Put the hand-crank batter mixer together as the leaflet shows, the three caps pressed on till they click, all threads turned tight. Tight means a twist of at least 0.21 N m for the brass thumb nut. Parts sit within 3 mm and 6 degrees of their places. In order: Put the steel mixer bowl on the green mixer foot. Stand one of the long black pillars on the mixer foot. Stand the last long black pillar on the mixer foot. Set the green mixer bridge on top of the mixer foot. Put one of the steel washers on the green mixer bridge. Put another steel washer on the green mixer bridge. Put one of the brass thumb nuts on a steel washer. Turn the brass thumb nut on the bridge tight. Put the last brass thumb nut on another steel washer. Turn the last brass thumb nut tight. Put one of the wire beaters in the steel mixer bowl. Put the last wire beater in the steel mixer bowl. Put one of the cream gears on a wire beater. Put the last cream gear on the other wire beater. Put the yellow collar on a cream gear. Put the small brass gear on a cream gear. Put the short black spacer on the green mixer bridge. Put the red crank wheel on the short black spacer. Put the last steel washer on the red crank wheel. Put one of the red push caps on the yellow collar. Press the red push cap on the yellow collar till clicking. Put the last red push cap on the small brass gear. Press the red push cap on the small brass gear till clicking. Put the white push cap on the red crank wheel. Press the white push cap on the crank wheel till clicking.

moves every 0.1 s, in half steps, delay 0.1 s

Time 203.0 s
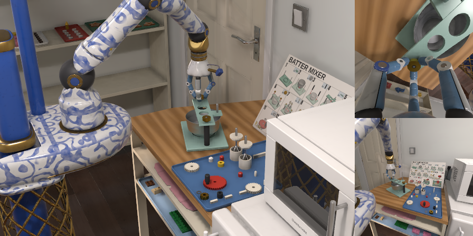C527 R510706700500600500406500467024t500480646i517509646m482510646e471597647

R500498498500576498500
R500498498500600498500t500509496i487494494m513493494
R500498500500612500500t500511496i485493493m514492493
R500498498500614500500t500512495i483492492m516491492
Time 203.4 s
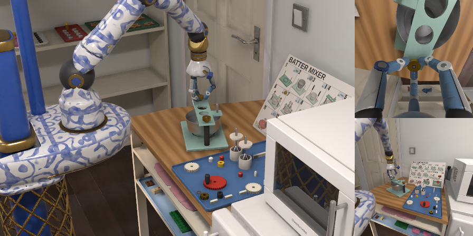C527 R510706700500600500403500524023t500481646i517509646m482510646e468595650

R500498498500612500500
R498498500500612500500i483491491
R500498500500612498500
R500498498500612498500
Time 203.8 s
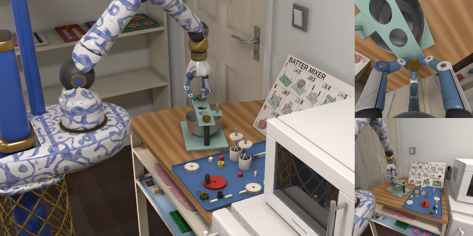C527 R510706700500600500451500587023t500481646i517510646m483510646e464593656

R500498498500614500500
R500498498500614500500
R500498500500612498500
R500498500500612498500
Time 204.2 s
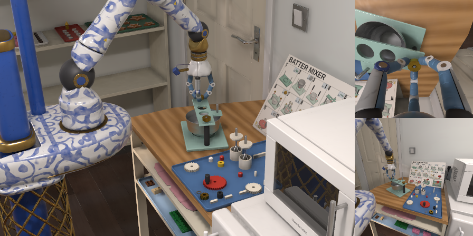C527 R510706700500600500530500595023t500481646i517509646m483511646e461592662

R500498498500612498500
R500498498500612500500
R500498498500614498500
R502498498500614498500i482493491m514491492
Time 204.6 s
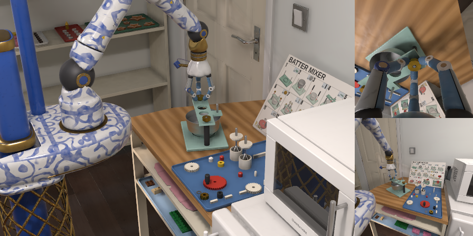C527 R510706700500600500590500544023t500481646i518509646m483510646e457591667

R502498498500612498500
R502498498500612498500
R500498498500614498500
R500498496500614498500
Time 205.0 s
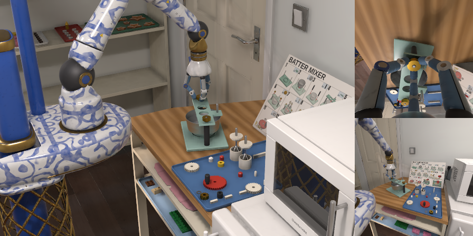C527 R510706701500600500594500465023t500481646i518509646m483510646e454592673

R502498496500612498500
R502498496500612498500
R500498496500614498500
R500498496500612498500
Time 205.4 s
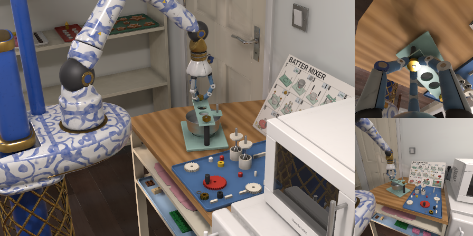C527 R510706701500600500538500408023t500480646i517509646m483509646e451593679

R500498496500612498500
R500498496500614498500
R500498496500614500500
R500498496500608500500
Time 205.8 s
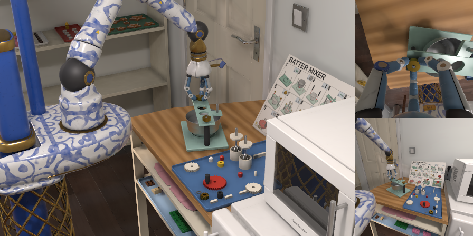C527 R510707701500600500459501409023t500480646i516509646m482509646e447594685

R500498496500590500500
R500496496498566500500t500510496i488495494m513495495
R500496496498536500500t500503498i496498498m505498498
Rt500499500i501500500m500500499
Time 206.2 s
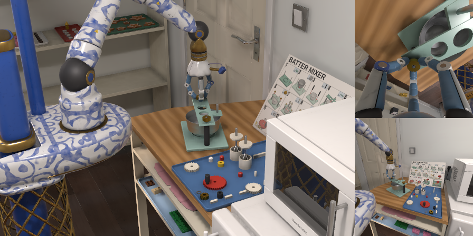C527 R510707701500600500416500446023t500480646i516510646m481510647e445597690

R498498496t500498500i501500500m499500499
Rt500498500i502501500m499500499
Rt500498500i503501500m499501500
R500500498500500500500t500496500i505503500m498502500
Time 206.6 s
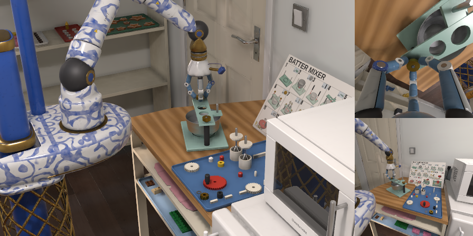C527 R510706700500600500414500448029t500477647i518510646m478510647e444597690

Rm498503500
Ri503502500
Rm500502500
hold
hold
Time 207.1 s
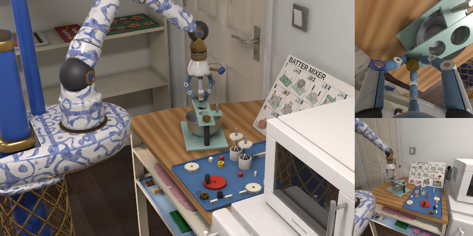C527 R510706700500600500414500448036t500474647i522513646m477513647e444597690

R498500500500476500500
R498500500500450500500
R500500500500420502500e509492485
R500500500500398502500
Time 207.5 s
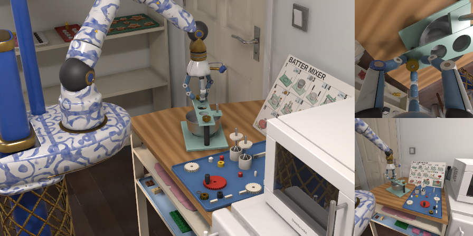C527 R510706700500600500429500430037t500474647i523513646m477514647e445596689

R500500500500386502500
R500498500500384500500
R502498500500384500500
R500500500500384502500
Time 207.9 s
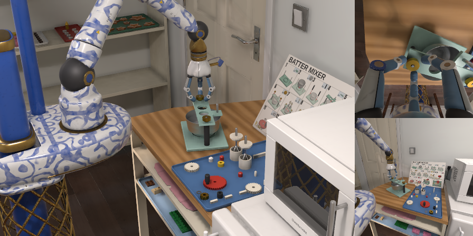C527 R510706700500600500502500400037t500474647i523513646m477514647e448594684

R500500500500384502500
R500498500500386502500
R500498500500386502500
R500500500500384502500
